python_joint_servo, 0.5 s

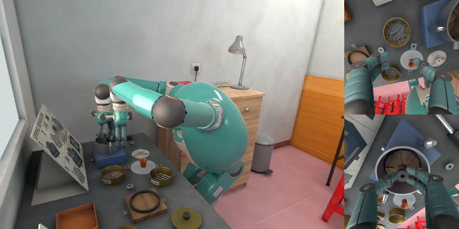R joints 121 44 -73 94 98 -93 -150, 500 -18 889, 0 0 -100, -68 -73 0, 16, tips 0 -17 145, 12 17 146, -12 16 146. L joints 128 73 -77 118 -70 92 -27, 437 158 943, -1 0 -100, -19 -98 0, 50, tips 0 34 145, 12 -33 146, -12 -33 147. Torso joints 355. Base. Camera 500 985 1348, -30 -90 -33, -95 31 2
right.servo_j([2.117, 0.772, -1.275, 1.647, 1.714, -1.629, -2.614])
right.gripper.move(0.016)
right.move_thumb(0.000, -0.017, 0.145)
right.move_index(0.012, 0.017, 0.146)
right.move_middle(-0.012, 0.016, 0.146)
left.servo_j([2.237, 1.279, -1.338, 2.052, -1.216, 1.607, -0.478])
left.gripper.move(0.050)
left.move_thumb(0.000, 0.034, 0.145)
left.move_index(0.012, -0.033, 0.146)
left.move_middle(-0.012, -0.033, 0.147)
torso.move(0.355)
base.move(0.000, 0.000, 0.000)

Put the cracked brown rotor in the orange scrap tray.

right.servo_j([2.119, 0.773, -1.271, 1.647, 1.716, -1.633, -2.628])
right.gripper.move(0.001)
right.move_thumb(0.000, 0.003, 0.136)
right.move_index(0.012, 0.000, 0.139)
right.move_middle(-0.012, 0.001, 0.140)
left.gripper.move(0.049)
left.move_thumb(0.000, 0.032, 0.145)
left.move_index(0.012, -0.031, 0.146)
left.move_middle(-0.012, -0.031, 0.147)
